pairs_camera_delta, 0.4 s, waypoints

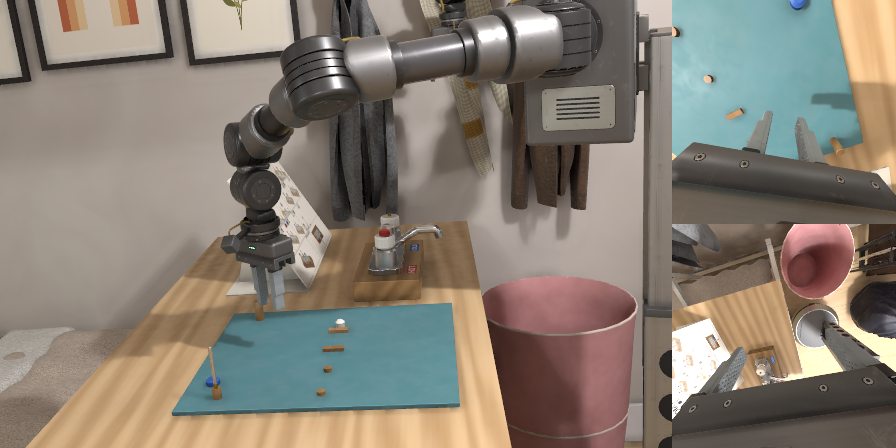R 305 -378 1887, 11 96 26, 98 -6 -16, 110. L -117 137 1342, 11 96 26, -70 -12 71, 33. Base. Camera 575, -10 -96 -26

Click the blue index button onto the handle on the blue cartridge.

R: position x=+0 y=+0 z=+1 | L: position x=-87 y=+83 z=-93 rotation rx=-1.9 ry=-15.4 rz=-4.0 | base forward=+0 left=+0 turn_left=+0.0
